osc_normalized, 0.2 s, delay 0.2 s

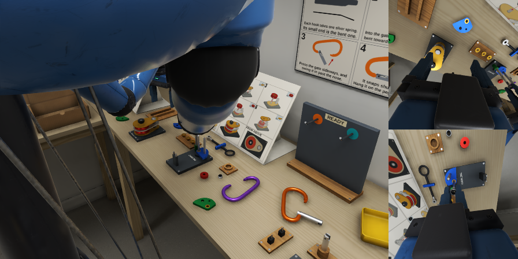R 530 144 130, -6 -16 -99, -94 34 0, 15. L 614 379 145, 0 0 -100, 0 -100 0, 94. Base. Camera -217 -415 652, 69 53 -49, 59 -81 -4

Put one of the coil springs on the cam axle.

[-0.001, -0.002, -0.109, 0.000, 0.000, 0.000, 0.82, 0.000, 0.000, 0.000, 0.000, 0.000, 0.000, -1.00, 0.000, 0.000, 0.000]
